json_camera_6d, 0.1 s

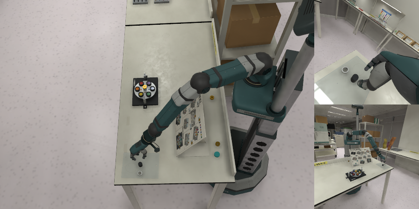R -101 301 1684, 9 68 73, -98 17 -4, 21, tips 15 22 124, 15 72 126, 6 43 74. Base. Camera 2565, -6 -52 -85
{"arm": {"position": [-0.101, 0.301, 1.684], "rotation": [0.153, 0.714, -0.683, -0.984, 0.172, -0.041], "gripper": 0.021, "thumb": [0.015, 0.022, 0.124], "index": [0.015, 0.072, 0.126], "middle": [0.006, 0.043, 0.074]}, "base": [0.000, 0.000, 0.000]}

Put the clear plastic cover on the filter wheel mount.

{"arm": {"position": [-0.101, 0.306, 1.681], "rotation": [0.147, 0.705, -0.694, -0.985, 0.167, -0.040], "gripper": 0.021, "thumb": [0.015, 0.022, 0.124], "index": [0.015, 0.072, 0.126], "middle": [0.006, 0.043, 0.073]}, "base": [0.000, 0.000, 0.000]}
